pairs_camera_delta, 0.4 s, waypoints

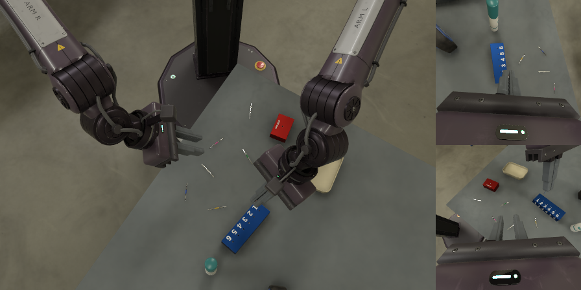R -44 -1 849, 69 18 70, 15 91 -39, 20. L 82 110 852, -44 53 72, -60 -77 21, 1. Camera 933, 2 -39 -92

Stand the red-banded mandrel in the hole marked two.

R: position x=-24 y=-17 z=-9 rotation rx=-0.1 ry=-0.1 rz=+0.0 | L: position x=+0 y=+25 z=+18 rotation rx=-3.1 ry=+8.4 rz=+5.6 grip=-1
